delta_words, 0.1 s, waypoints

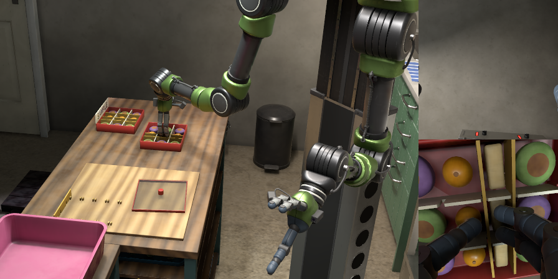R -147 977 2016, 0 99 -10, -10 -10 -99, 12, tips 0 -15 145, 12 14 147, -12 14 146. L 151 660 898, -57 0 -82, 0 100 0, 126, tips 0 75 145, 12 -74 147, -12 -74 147. Base. Camera 1023, 1 45 89, 100 -3 0

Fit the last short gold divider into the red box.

R left 1 up 14 near 2 tipaway 0 open 2t500499501i500501500m500501501 L right 0 tipaway 0i500500500m500500500 B500500500
